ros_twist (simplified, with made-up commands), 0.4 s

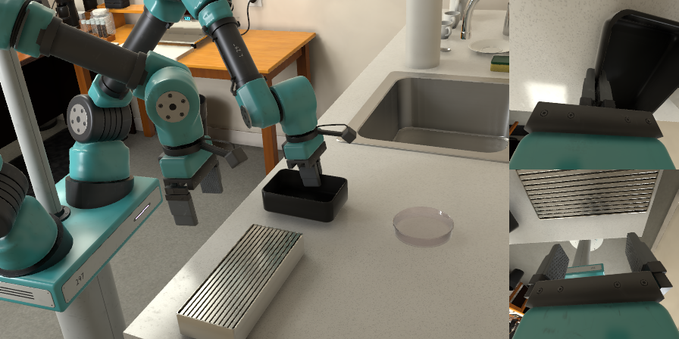R 540 -250 181, 9 0 -100, 0 -100 0, 94. L 638 87 46, 18 -2 -98, -12 -99 0, 4. Camera 987 -1039 715, -35 81 -47, 93 35 -10

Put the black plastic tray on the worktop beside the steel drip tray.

right_twist: {linear: {x: 0.000, y: 0.000, z: 0.000}, angular: {x: 0.00, y: 0.00, z: 0.00}}
right_gripper: {position: 0.094}
left_twist: {linear: {x: 0.001, y: -0.048, z: -0.025}, angular: {x: 0.00, y: 0.00, z: 0.02}}
left_gripper: {position: 0.000}
